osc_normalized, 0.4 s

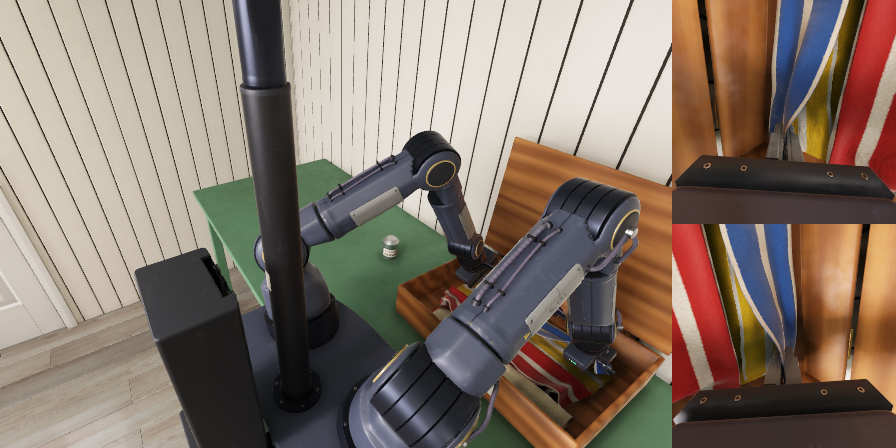R 617 -238 62, 57 -1 -82, 82 -2 57, 3. L 625 70 62, 57 -1 -82, -82 2 -57, 3. Base. Camera -181 -370 794, 46 70 -55, 84 -55 -1

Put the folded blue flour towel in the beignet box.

[-0.087, 0.006, -0.068, 0.007, 0.050, 0.000, 1.00, -0.094, -0.001, -0.069, -0.003, 0.049, 0.001, 1.00, 0.000, 0.000, 0.000]
